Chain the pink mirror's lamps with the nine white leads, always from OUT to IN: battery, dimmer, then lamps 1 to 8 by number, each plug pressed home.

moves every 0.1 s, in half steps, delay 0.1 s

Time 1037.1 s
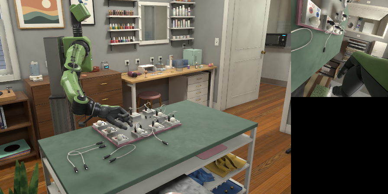C517 R476602482577539450553503585012t515527625i516566625m507543574r490540566e401555546

R500500500
hold
R500498500
R500490500e500490500
R500474500e500474500
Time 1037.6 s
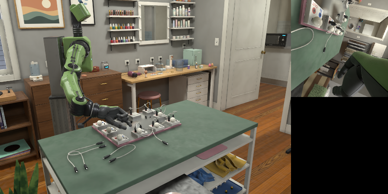C517 R476602482578538450553504585012t515527625i516566625m507543574r490540566e401556546

R500458500e500458500
R500446503e502450499
R500440503e502446499
R498446501e502448499
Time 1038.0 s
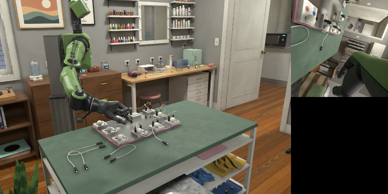C517 R476594481578538450553504585012t515527625i516566625m507543574r490540566e401549546

R498454501e500452500
R500464503e498458501
R500478503e498472501
hold
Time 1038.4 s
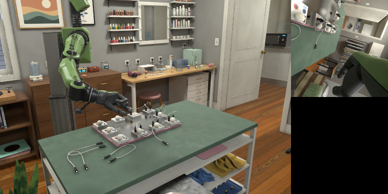C517 R476584481578538450553504585012t515527625i516566625m507543574r490540566e401539546

R500500500
hold
hold
hold
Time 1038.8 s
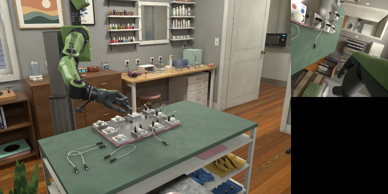C517 R476584482578538450553504585012t515527625i516566625m507543574r490540566e401538546

B500500506
B500500521
R504500502 B500500540
B500500553
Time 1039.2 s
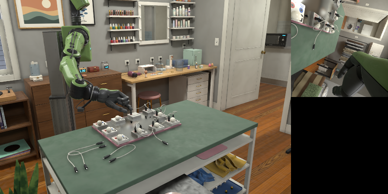C517 R479583484579538452551504586012t515527625i516566625m507543574r490540566e404538547

B500500554
R503498503 B500500544
R497498500 B500500525
B505500507
